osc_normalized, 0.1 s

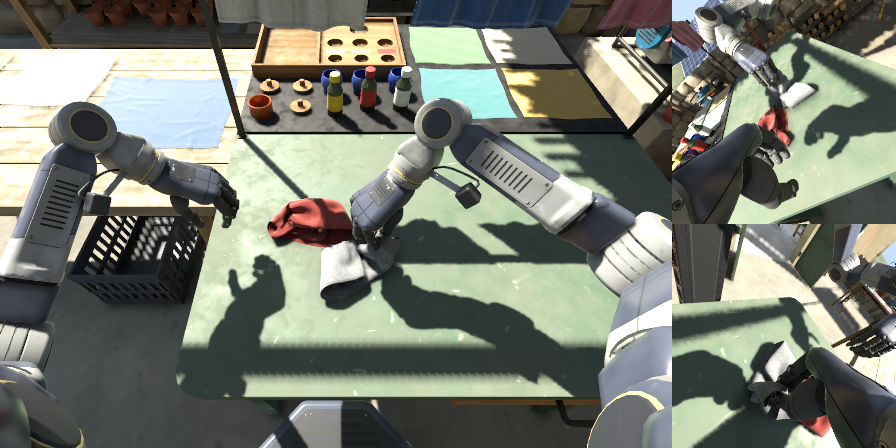R 435 -77 880, 4 -8 -100, -47 88 -9, 0, tips 16 38 125, 23 54 127, 4 52 126, -12 47 122, -27 49 110. L 466 232 894, 0 -1 -100, -9 100 -1, 31, tips 15 -24 124, 21 -70 125, 4 -70 125, -13 -70 122, -28 -72 109. Base. Head 0 55. Camera 106 0 1400, 57 0 -82, 0 -100 0

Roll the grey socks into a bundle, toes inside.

[-0.017, 0.044, 0.004, -0.039, -0.017, -0.033, 1.00, 0.000, 0.000, 0.000, 0.000, 0.000, 0.000, 0.000, 0.000, 0.000, 0.000, 0.000, 0.000, 0.000, 0.000, 0.000, 0.000, 0.000, 0.000, 0.000, 0.000, 0.000, 0.36, 0.000, 0.000, 0.000, 0.000, 0.000, 0.000, 0.000, 0.000, 0.000, 0.000, 0.000, 0.000, 0.000, 0.000, 0.000, 0.000, 0.000, 0.000, 0.000, 0.000]
